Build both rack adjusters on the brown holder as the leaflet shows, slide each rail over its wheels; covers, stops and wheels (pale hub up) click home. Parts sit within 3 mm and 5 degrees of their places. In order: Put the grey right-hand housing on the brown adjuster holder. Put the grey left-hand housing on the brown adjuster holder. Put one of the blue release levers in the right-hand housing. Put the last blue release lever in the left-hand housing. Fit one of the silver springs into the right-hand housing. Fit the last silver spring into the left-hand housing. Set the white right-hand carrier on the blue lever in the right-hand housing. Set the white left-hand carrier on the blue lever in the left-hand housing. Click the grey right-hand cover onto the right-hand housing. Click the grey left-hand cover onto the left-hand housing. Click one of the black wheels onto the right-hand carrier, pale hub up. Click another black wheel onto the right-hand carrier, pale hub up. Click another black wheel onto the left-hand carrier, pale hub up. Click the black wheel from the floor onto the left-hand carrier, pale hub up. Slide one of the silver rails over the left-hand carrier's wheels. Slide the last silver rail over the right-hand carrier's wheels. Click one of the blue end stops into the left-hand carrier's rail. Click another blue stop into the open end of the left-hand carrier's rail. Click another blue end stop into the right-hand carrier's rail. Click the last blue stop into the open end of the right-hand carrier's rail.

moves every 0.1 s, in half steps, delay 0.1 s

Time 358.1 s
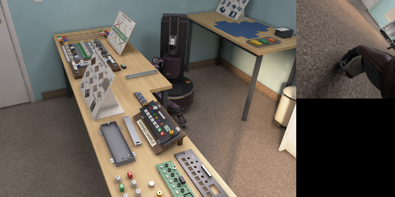C533 R585918758500600500562500421022t513521604i521556606m505555605r492534549l483532546e516839797

R500470500
R498476501
R500486500
hold
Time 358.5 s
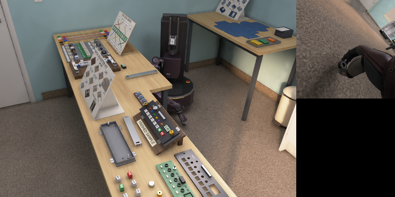C533 R585912758500600500562500421022t513521604i521556606m505555605r492534549l483532546e513837795

hold
hold
R500498500
R500494500
R500486500e501484498
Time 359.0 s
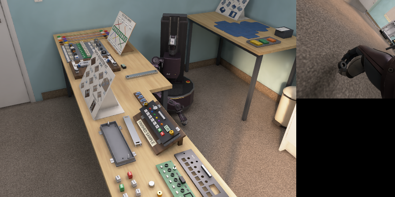C533 R585910758500600500562500421022t513521604i521556606m505555605r492534549l483532546e513836795

R500480500e504476499
R500474500e502470501
R501468502e501468502
R500460500e500462500
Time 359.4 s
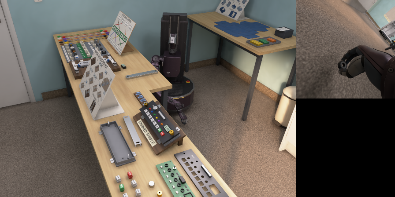C533 R585906758500600500562500421022t513521604i521556606m505555605r492534549l483532546e513832795

R500454500e499458498
R500450500e497454497
R500446500e497452497
R500450500e499454498
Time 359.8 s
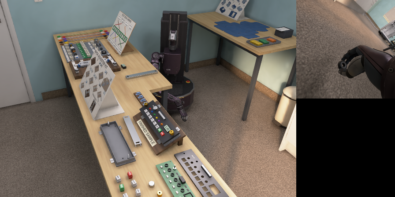C533 R585895758500600500562500422022t513521604i521556606m505555605r492534549l483532546e512821794

R500452500e500454500
R500458500e502456499
R500458500e500458500
R500456500e500458500
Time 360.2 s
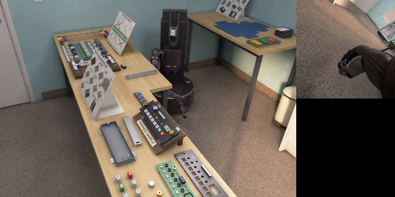C533 R585886758500600500562500421022t513521604i521556606m505555605r492534549l483532546e512813794

R500456500e500458500
R500458500e502458499
R500458500e500458500
R500458500e500458500
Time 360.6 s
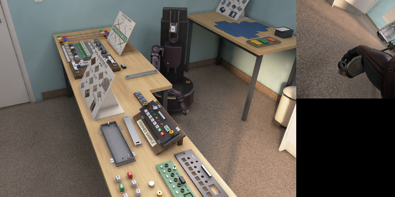C533 R585877758500600500562500421022t513521604i521556606m505555605r492534549l483532546e512804794

R500458500e500458500
R501460502e502460501
R501456502e500456500
R500456500e500456500
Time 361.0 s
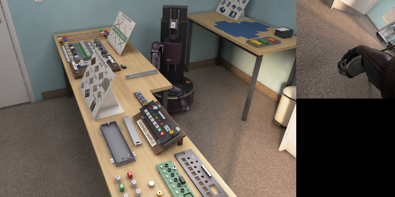C533 R585867758500600500562500421021t513521604i521556606m505555605r492534549l483532546e512793794

R500456500e502456499
R500454500e500456500
R500456500e500456500
R500458500e502458499
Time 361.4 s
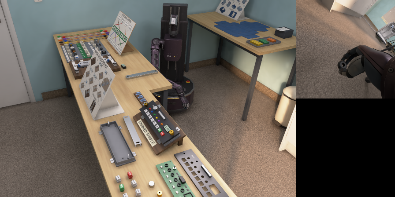C533 R585859758500600500562500421021t513521604i521556606m505555605r492534549l483532546e512786794

R500456500e500456500
R500456500e500456500
R500454500e500456500
R501458502e502458499
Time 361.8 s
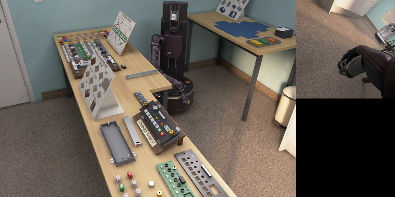C533 R585849758500600500562500421021t513521604i521556606m505555605r492534549l483532546e512775794

R500456500e500458500
R500458500e502458499
R500456500e502456499
R502456501e502456499
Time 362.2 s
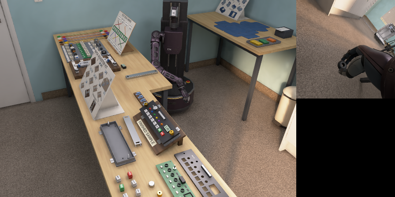C533 R585840758500600500562500421021t513521604i521556606m505555605r492534549l483532546e512766794

R502456501e500458500
R500458500e500458500
R500456500e500458500
R500458500e500458500
